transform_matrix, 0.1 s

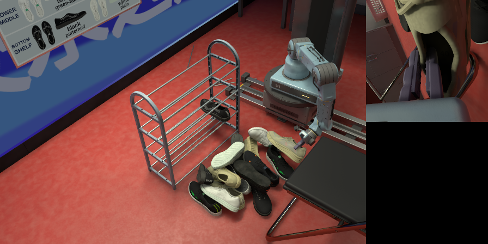R 476 246 193, 82 -30 -50, -50 5 -86, 8. Base. Camera 1731 731 1593, -50 -54 -67, -66 74 -10
matrix: -0.283 -0.503 0.816 0.476 -0.953 0.054 -0.297 0.246 0.105 -0.862 -0.495 0.193; gripper: 0.008
base: 0.000 0.000 0.000

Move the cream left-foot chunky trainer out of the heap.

matrix: -0.183 -0.686 0.704 0.418 -0.978 0.053 -0.203 0.272 0.103 -0.725 -0.681 0.180; gripper: 0.000
